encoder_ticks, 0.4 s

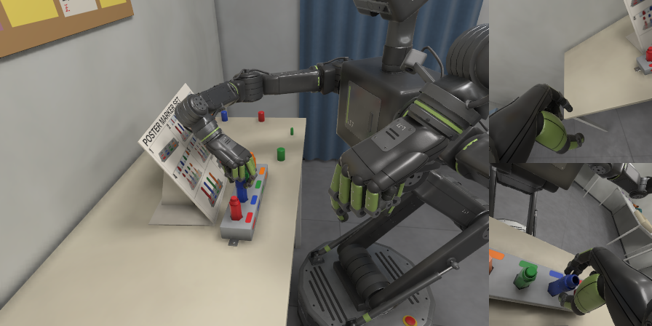R joints 91 8 -82 62 124 -95 -84, 455 33 106, 0 1 -100, -79 62 1, 32, tips 15 24 124, 24 70 125, 6 70 125, -10 41 66, -21 39 59. L joints 130 88 -80 109 98 -102 18, 341 431 300, 0 0 -100, -100 9 0, 27, tips 15 -17 125, 15 -75 125, 6 -44 74, -10 -41 66, -21 -39 59. Torso joints 279. Base. Camera 544 728 599, -13 -84 -53, -98 20 -8
3078,2141,1120,2752,3459,969,1091,32,15,24,124,24,70,125,6,70,125,-10,41,66,-21,39,59,3532,3054,1143,3285,3158,885,2249,27,15,-17,125,15,-75,125,6,-44,74,-10,-41,66,-21,-39,59,279,0,0,2048

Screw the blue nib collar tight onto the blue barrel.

3101,2024,1087,2592,3450,786,802,21,15,30,124,24,65,125,7,62,125,-10,41,65,-21,39,59,3531,3053,1143,3287,3159,885,2251,27,15,-17,125,15,-76,125,6,-44,74,-10,-41,65,-21,-39,59,280,0,0,2048
